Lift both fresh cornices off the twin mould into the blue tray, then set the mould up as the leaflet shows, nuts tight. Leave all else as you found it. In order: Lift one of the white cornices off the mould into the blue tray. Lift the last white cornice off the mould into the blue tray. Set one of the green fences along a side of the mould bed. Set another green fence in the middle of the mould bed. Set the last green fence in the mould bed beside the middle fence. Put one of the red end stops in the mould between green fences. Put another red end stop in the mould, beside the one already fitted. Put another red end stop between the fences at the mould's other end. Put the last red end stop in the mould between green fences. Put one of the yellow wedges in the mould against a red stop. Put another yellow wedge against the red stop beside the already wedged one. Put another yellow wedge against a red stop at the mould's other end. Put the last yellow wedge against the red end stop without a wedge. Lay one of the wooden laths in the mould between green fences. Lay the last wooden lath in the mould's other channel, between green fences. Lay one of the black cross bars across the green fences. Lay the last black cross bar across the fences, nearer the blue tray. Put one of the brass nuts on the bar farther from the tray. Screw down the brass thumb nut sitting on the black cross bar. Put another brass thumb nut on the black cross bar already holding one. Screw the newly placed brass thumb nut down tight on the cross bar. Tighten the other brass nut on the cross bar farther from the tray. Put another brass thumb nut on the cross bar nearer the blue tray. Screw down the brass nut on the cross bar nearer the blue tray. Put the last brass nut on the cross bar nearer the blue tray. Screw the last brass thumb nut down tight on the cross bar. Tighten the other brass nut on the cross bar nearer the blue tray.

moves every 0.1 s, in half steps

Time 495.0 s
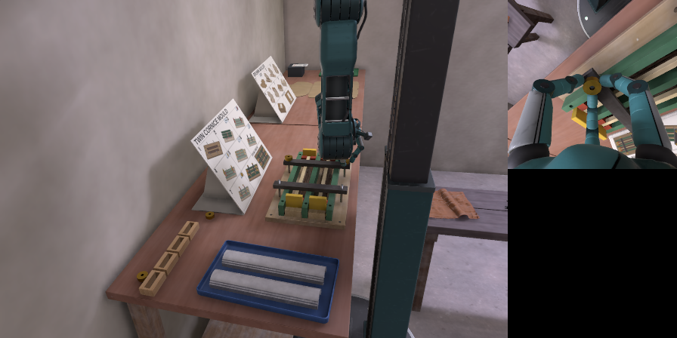C528 R571653541500600499402499479029t500476652i519511652m481511651e547604473

R500500500502388499500
R500500500502396499500i502501500m499501500
R501498502502432499500i502501501m498501501
R501498502502472499500t500499500i502501501m498501501
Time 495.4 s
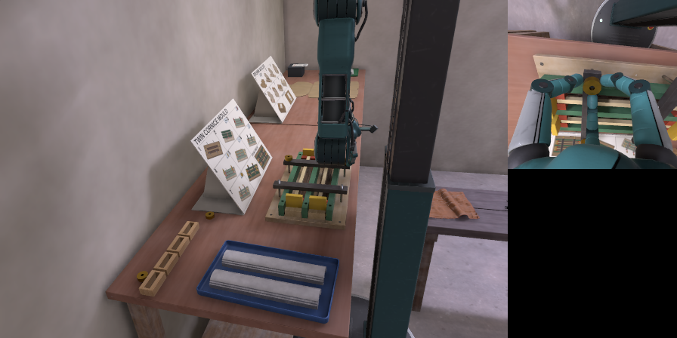C528 R571653541500600500437500422032t500475652i521512651m480512651e543602464

Ri502501501m498501501
Rm498501500
Rt500501500i499499500m501499500
R501500497t500507500i496498500m504498500
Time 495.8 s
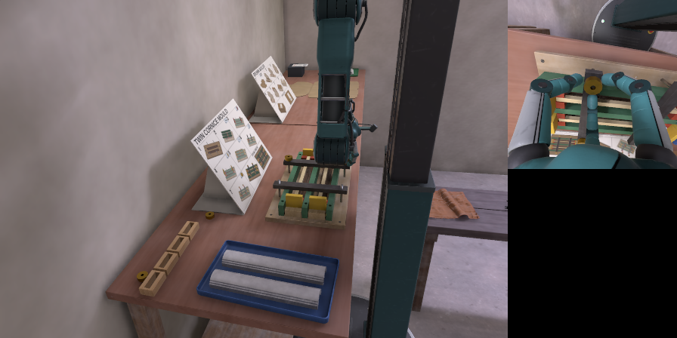C528 R571653542500600500439500421034t500474652i522513652m478513652e543602464

Rt500510500m507496500
R500500500500504500500t500504500i496498500m504498500
R500500500500508500500t500499500i496498500m504498500
R499502498500516500500t500506497i494496497m506497497
